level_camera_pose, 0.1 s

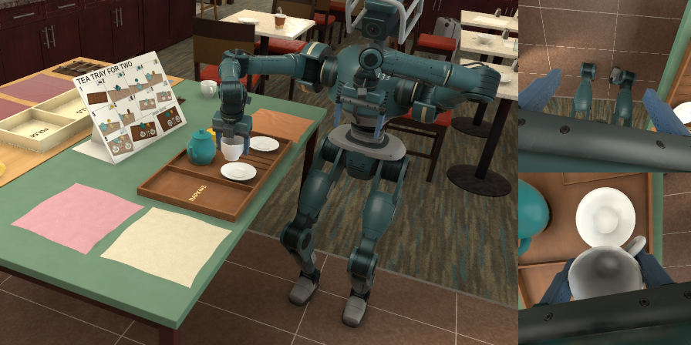R -24 679 1338, 7 97 24, 97 -1 -25, 73. L 325 551 1270, 0 100 0, -87 0 49, 110. Base. Camera 810, 4 49 87, 100 -8 0
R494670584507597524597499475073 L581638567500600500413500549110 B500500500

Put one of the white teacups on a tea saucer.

R494670584507597524597499475068 B493498500
